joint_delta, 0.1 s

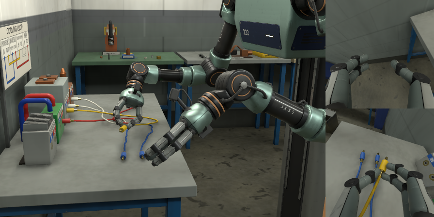R joints -1 24 97 73 -73 -4, 490 -192 85, 32 73 -60, 93 -12 35, 6, tips 0 -7 145, 12 23 147, -12 10 143. L joints -11 14 129 0 -63 80, 523 299 178, 81 10 -57, -15 -92 -37, 49, tips 0 34 145, 12 -33 146, -12 -32 146. Torso joints 811. Base. Camera 707 1006 487, -27 -92 -27, -96 27 1

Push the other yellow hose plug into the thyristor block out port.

R500502499503501499494t500512494i500500500m500479489 L500495501497499496499t500500500i500500500m500500500 B497526505
